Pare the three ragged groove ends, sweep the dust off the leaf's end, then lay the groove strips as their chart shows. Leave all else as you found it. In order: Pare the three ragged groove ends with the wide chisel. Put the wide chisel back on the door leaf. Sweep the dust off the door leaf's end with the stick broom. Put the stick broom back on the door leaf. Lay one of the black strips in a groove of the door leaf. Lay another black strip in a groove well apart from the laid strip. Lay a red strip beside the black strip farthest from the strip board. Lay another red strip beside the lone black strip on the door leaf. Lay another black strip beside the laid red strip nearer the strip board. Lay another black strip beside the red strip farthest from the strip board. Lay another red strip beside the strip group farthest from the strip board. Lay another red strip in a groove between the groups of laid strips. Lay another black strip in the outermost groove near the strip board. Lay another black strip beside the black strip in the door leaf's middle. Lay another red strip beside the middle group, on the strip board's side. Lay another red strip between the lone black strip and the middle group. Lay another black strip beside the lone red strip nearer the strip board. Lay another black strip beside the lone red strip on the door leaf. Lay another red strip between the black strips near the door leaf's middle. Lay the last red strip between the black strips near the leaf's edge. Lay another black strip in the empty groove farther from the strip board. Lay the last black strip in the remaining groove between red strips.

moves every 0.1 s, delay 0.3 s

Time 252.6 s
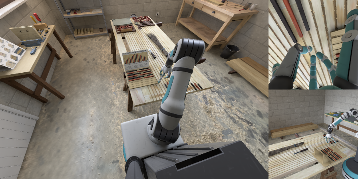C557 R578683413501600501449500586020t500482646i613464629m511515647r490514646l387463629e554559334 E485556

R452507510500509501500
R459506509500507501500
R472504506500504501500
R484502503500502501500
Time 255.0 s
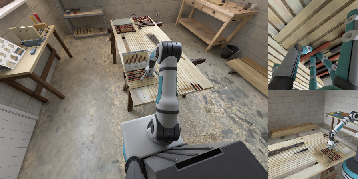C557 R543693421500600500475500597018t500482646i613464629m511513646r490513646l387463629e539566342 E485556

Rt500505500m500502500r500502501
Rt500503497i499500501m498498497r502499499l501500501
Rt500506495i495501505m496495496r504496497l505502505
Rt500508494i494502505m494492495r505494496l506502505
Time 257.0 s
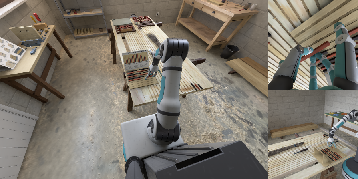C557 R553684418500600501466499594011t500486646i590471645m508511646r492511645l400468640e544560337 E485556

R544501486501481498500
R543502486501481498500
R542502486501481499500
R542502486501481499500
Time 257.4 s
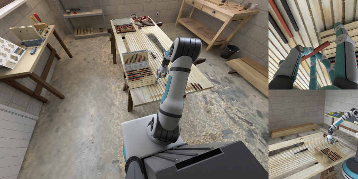C557 R574683412501600502443499582011t500486646i590471645m508511646r492511645l400468640e552558333 E485556

R543502487501481498500
R543502487501481498500m499493496r500494497
R542502486501481498500
R542502486501481499500
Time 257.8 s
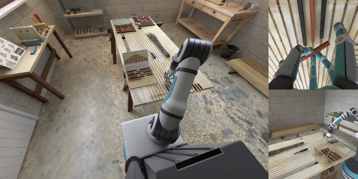C557 R592684406501600503422499563011t500486646i590471645m508511646r492511645l400468640e561558330 E485556

R543502486501481499500
R543502486501481498500
R542502487501481498500
R542501487501481498500
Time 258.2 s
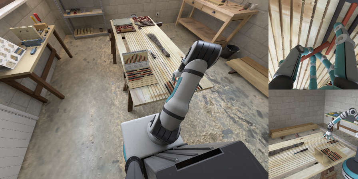C557 R611686401502600505407500538011t500486646i590471645m508511645r492511645l400468640e569560328 E485556

R542501486501481499500
R542502486501481499500m500493497
R541503486501482498500
R536504488501485498500
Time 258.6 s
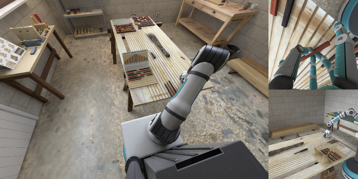C557 R630687395502600507400501510011t500486646i590471645m508511645r492511645l400468640e578564326 E485556

R527507491501488499500
R515508495501493499500
R506506497500497499500
R501503498
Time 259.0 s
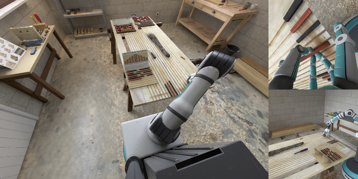C557 R647689390501600509401503483011t500486646i590471645m508511645r492511645l400468640e587570324 E485556

hold
hold
hold
hold
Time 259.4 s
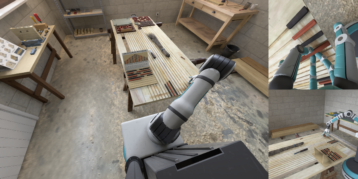C557 R651692388501600509403503476011t500486646i590471645m508511645r492511645l400468640e590573324 E485556

hold
R498498499
hold
hold
Rt500509495m501494498r499494498
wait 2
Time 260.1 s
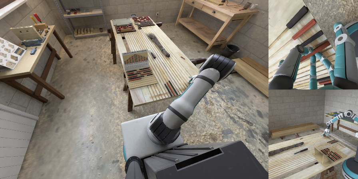C557 R651692388501600509403503477011t500486646i590471645m508511645r492511645l400468640e590572324 E485556

R499502500
R499505500
R499506500
R500504500
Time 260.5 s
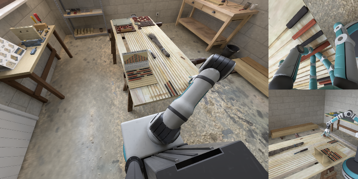C557 R651692388501600509403503477012t500486646i590471645m509511646r491511645l400468640e590572324 E485556

R502503500
R503502500
R500501499
R497500498
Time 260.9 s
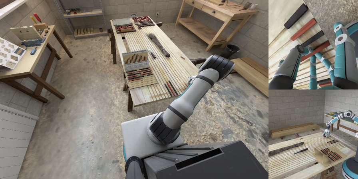C557 R651695389501600509403503477012t500486646i590471645m509511646r491511645l400468640e590574324 E485556

R499500499
R502500500
hold
R499499499t500506496m500495498r500495498
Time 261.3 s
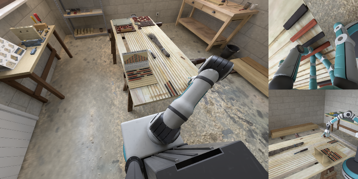C557 R651696389501600509403503477012t500486646i590471645m509511646r491511645l400468640e590575325 E485556

Rt500502499m500498499r500498499
Rt500499500m501500500r499500500
Rm501501500r499501500
Rm501501500
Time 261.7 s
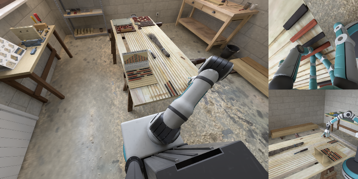C557 R652696389501600509403503476012t500486646i590471645m509511646r491511645l400468640e591575325 E485556

Rt500499500m501501500r499501500
Rm502502501r499501500
Rr499501500
hold
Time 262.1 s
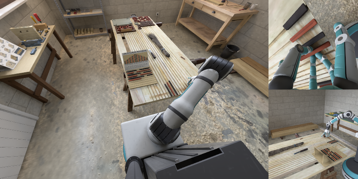C557 R652696389501600509403503477015t500484646i590471645m509512645r490512645l400468640e591575325 E485556

Rr500499500
R499498499m502502501
hold
Rm502501500
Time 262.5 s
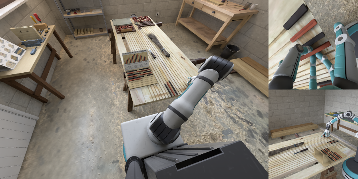C557 R652696389501600509403503477017t500484646i590471645m510512646r490513645l400468640e591575325 E485556

Rm500500499
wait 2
R499497499
R499495499m500500501
R499490499t500499500i502499499l499500499
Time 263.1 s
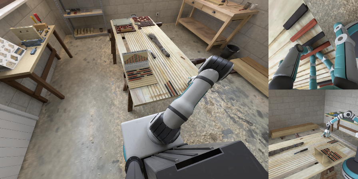C557 R651696389501600509403503477017t500483646i590471645m511513645r490512645l400468640e591575325 E485556

R498487499i512496493r500501501l494498495
R492484500500502500500i513495492r500502501l495498496
R484483501500505501500i513496492m500501500l488496490
R469486504500510501500i512496491
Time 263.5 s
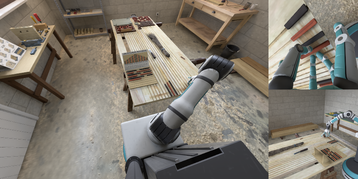C557 R651694389501600509403503477017t500483646i590471645m511514646r490512645l400468640e590574324 E485556

R455491506499514501500i509497492l492497493
R447495507499517501500l496498496
R445496507499518501500i504499496l496499497
R445496507499518501500i502499498
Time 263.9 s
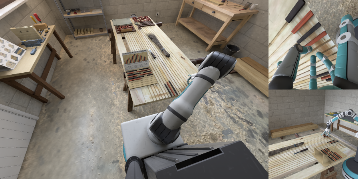C557 R644688390501600509401503485019t500483646i606466635m511514646r490514646l394466636e585567323 E485556

R445497507499518501500
R445497507499518501500l496499496
R444497507499518502500
R444496507500518502500l496499496
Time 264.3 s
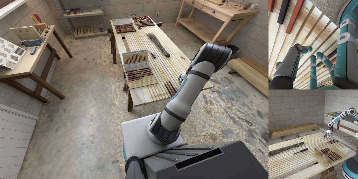C557 R621686393503600507401502511019t500483646i608465634m511514646r490514646l392465634e574559324 E485556

R445496507500518501500l496498496
R445497507499518501500l496498496
R445497508499518502500
R445497507499518502500l496499496
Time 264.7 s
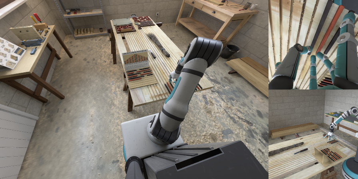C557 R597685397503600505407501537019t500483646i608465634m511515646r490514646l392465633e562554325 E485556

R446497507499519502500
R445497507499519502500
R445497507499518501500
R445497508500518501500
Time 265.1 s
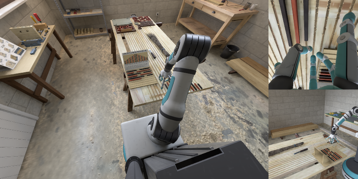C557 R573684401503600503421500561019t500483646i608465634m511515646r490514646l390464632e551552327 E485556

R446497508500518502500
R446497507499517502500
R446498507499517502500
R446501507500515501500
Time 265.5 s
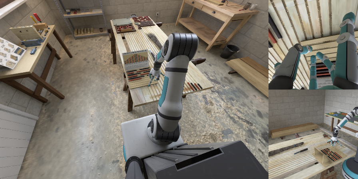C557 R549683404502600502441500581019t500483646i608465634m511515646r490514646l390464632e541552328 E485556

R446504507500512501500
R448506507500509501500
R453507507500507501500
R465505505500505501500
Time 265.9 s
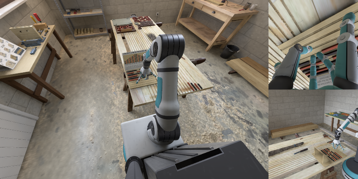C557 R525683408501600500463500593019t500483646i608465634m511515646r490514646l390464632e531554331 E485556

R478503502500503501500
R490500501500502501500
hold
hold
